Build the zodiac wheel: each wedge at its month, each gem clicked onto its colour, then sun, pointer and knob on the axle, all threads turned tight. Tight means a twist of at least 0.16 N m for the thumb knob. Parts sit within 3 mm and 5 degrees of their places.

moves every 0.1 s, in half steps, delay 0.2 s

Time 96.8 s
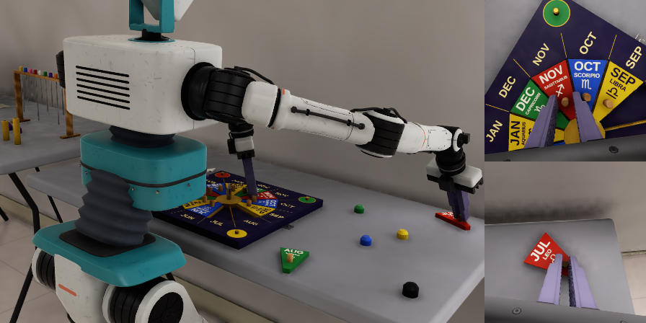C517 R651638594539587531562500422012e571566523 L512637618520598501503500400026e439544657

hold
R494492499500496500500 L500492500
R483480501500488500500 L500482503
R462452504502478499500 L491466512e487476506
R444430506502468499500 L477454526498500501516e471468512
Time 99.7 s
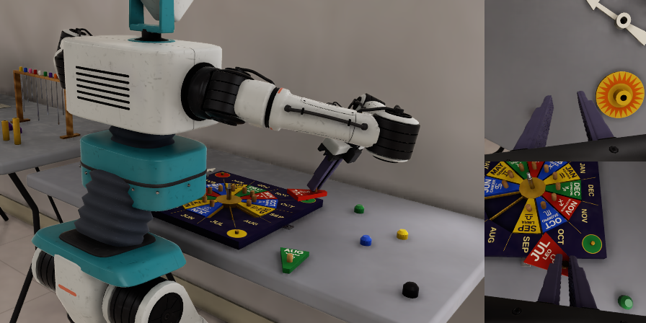C517 R546622596459586531565504576012e571562501 L431628716503600499504499400042e379544664

R419500495498462501500 L463530547
R421500496498462501500 L481520525502500503500
R421498496500460500500 L493508511
R421498496501460502500 L498502504
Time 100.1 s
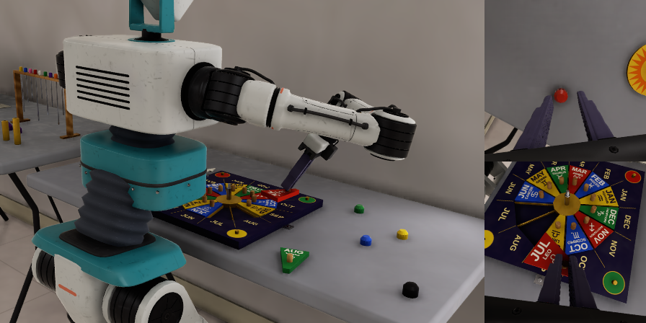C517 R528622595451586517540505591012e571564511 L421633728501600499504499400042e384548665

R422500495500462503500
R422502495498462501500
R422506495498462501500
R424514497498462501500
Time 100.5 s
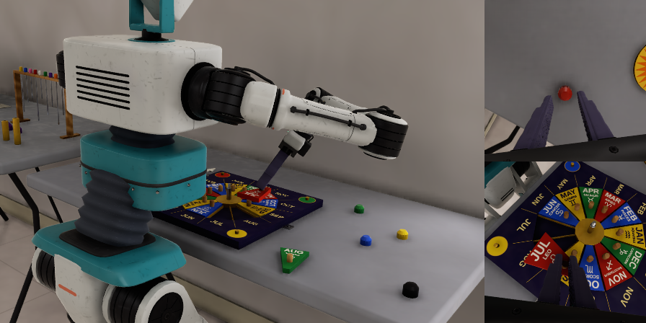C517 R511622594448585501512506599012e570567524 L420634729500600500503500400042e384548665

R429528494500462500500
R438538495500464500500
R459532497500474500500
R479520499500486500500
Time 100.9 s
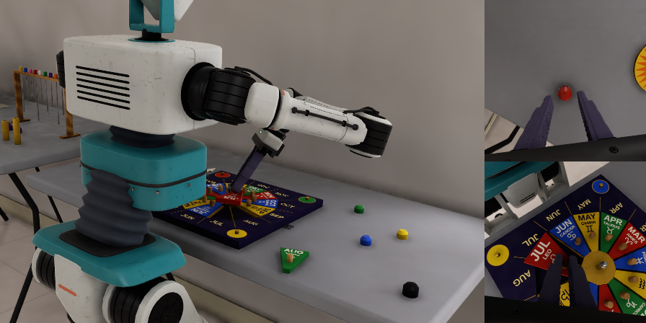C517 R495626593450585485482506598012e565572540 L420634729500600500504500400042e384548665

R492510499500494500500
hold
hold
hold
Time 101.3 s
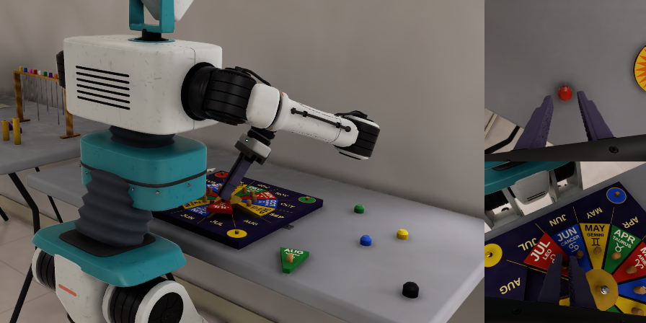C517 R490630593452585480472507596012e563573543 L420634729500600500504500400042e384548665

hold
hold
R501498502
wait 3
R500510500
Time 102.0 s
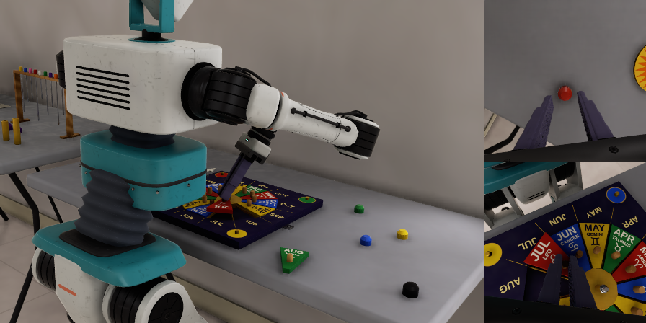C517 R491630593451585480473507596012e563573543 L420634729500600500504500400042e384548665

R503518500
R502518503
R501510504
R499506506503500500500
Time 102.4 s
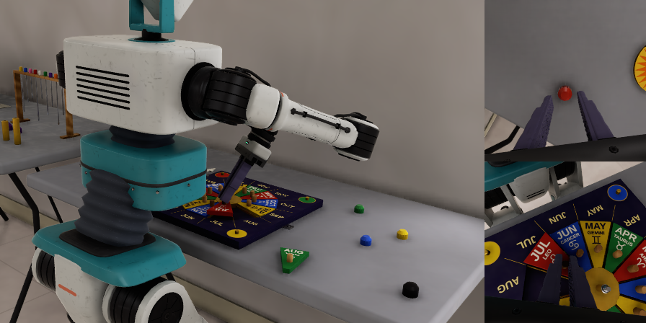C517 R491633593451585480473507596012e563574543 L420634729500600500504500400042e384548665

R501506504504500499500
R500510500509500498500
R502512499512500499514
R502508499
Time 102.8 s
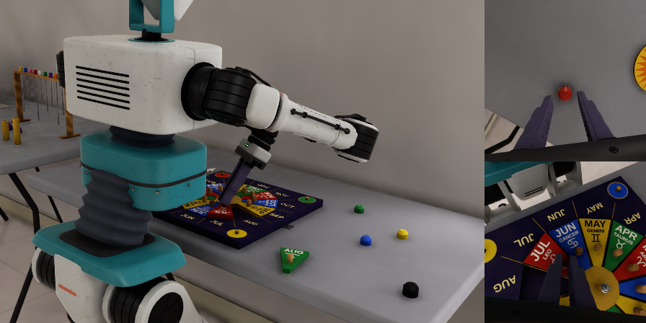C517 R491634594452586483472504596012e563575542 L420634729500600500504500400042e384548665

R500502500503500500500
R499500498
hold
hold
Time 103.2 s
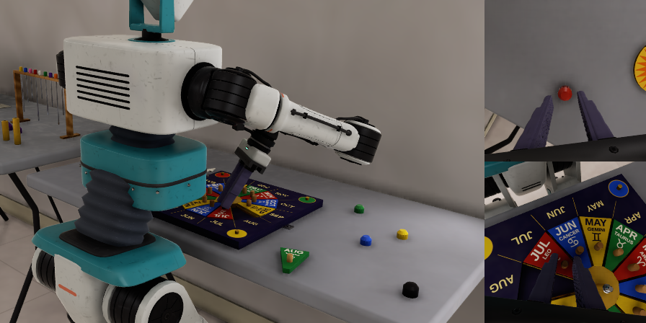C517 R491635594452587486472500596026e564575540 L420634729500600500504500400042e384548665

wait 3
R500492500
R502482499
R509466485502492499500
R518456468500484497504
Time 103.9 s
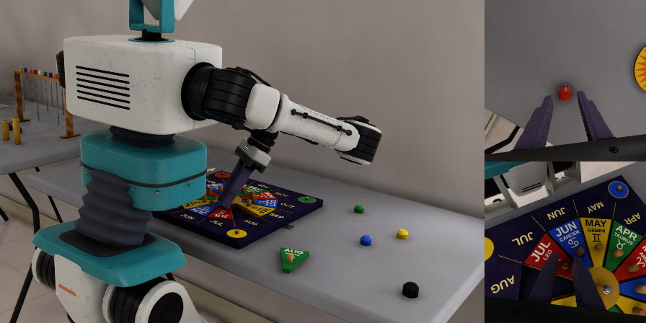C517 R491634593452587486472500596026e564575540 L420634729500600500504500400042e384548665

R531462442500476497500
R545478419500470497500e524472446
R554492404500466497500
R556498400500466497500
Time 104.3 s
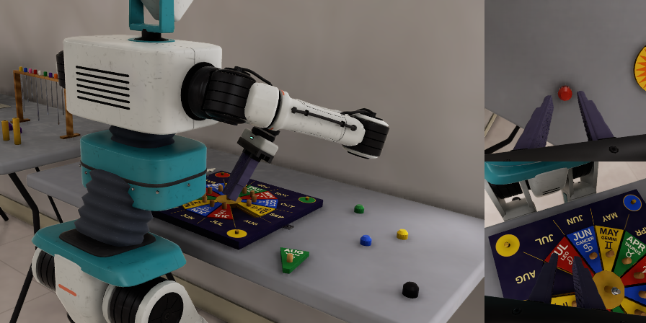C517 R498626582457588480457500590029e568569533 L420634729500600500504500400042e384548665

R555500398500464497500
R558500399502464496500
R558502399502466496500
R556502400500466497500
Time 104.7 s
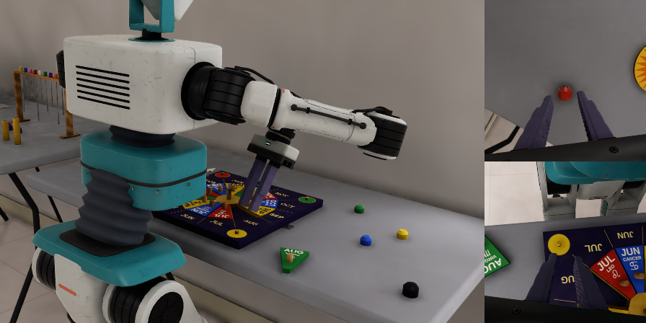C517 R510626560465589471435499576030e571565514 L420634729500600500504500400042e384548665

R557506401500464497500
R557510401502464496500
R554520407502466496500
R547530420500468497500
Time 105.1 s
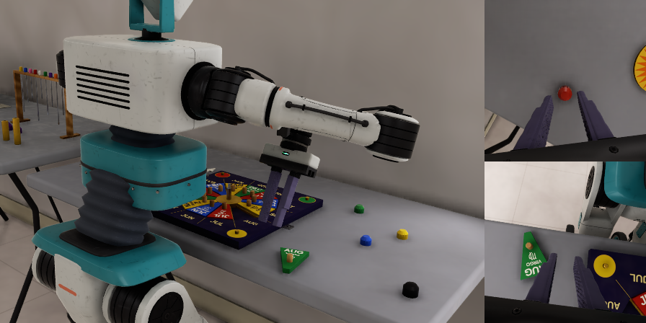C517 R522627538476591466418499557030e569560493 L420634729500600500504500400042e384548665

R532528447502476499500
R518518471502486499500
hold
R503502498499498498500
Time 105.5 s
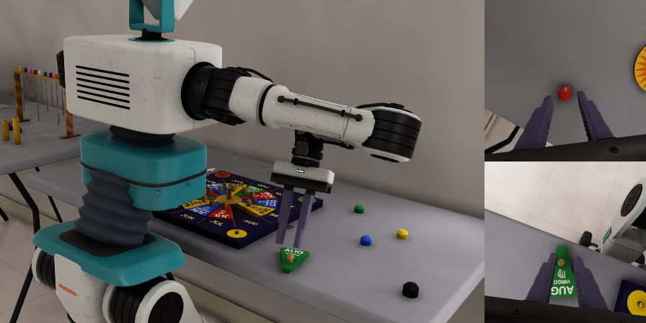C517 R529632526483591463409499541030e565556481 L420634729500600500504500400042e384548665

hold
hold
R498508501
R498516501
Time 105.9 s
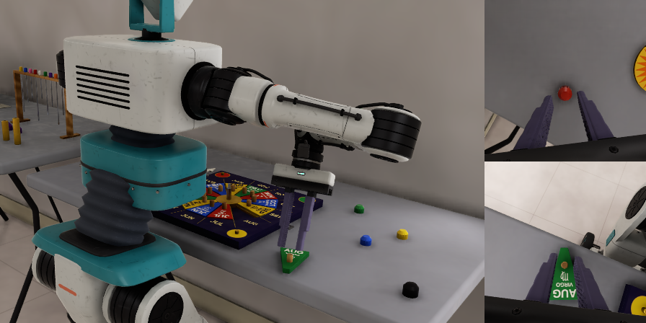C517 R530632525484591463409500540030e565556481 L420634729500600500504500400042e384548665

R501520502
R500522500
R498520501
R500514500
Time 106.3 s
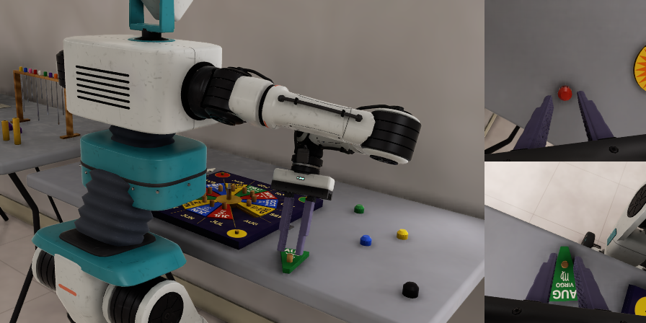C517 R530637525484591463409500541030e565557482 L420634729500600500504500400042e384548665

R500508500
R500502500
hold
R500500500500500500470
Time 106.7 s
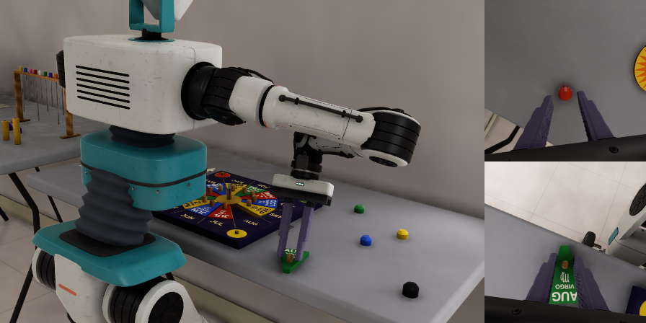C517 R530639525484591463409500541030e565558482 L420634729500600500504500400042e384548665

hold
hold
hold
hold
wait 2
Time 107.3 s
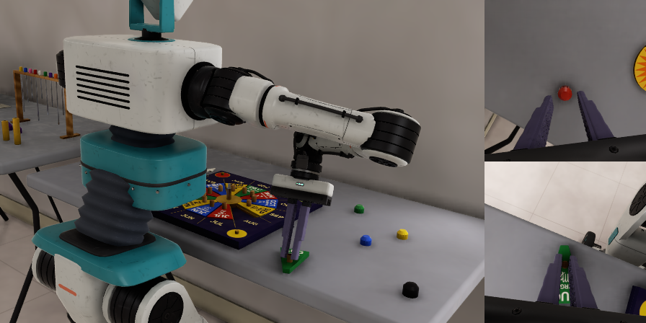C517 R530639525484591463409500541012e565558482 L420634729500600500504500400042e384548665

hold
R501492504500506500500
R500480510500512500500
R499458521500522500500
R496442531502530499500
R495448539500534500500
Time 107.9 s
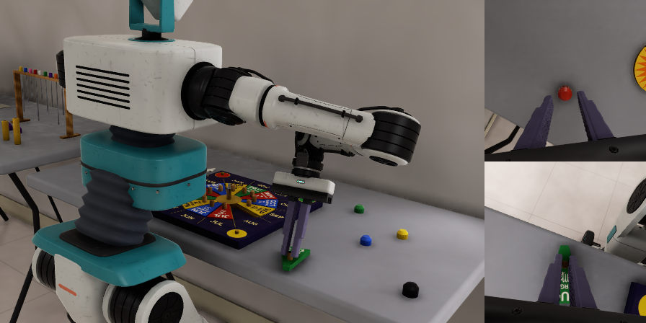C517 R530636527481591464411500546012e565557482 L420634729500600500504500400042e384548665

R493464543501536502500
R495482545501538502500e506496511
R493494543502538499500e506496513
R493500543502536499500e506500513
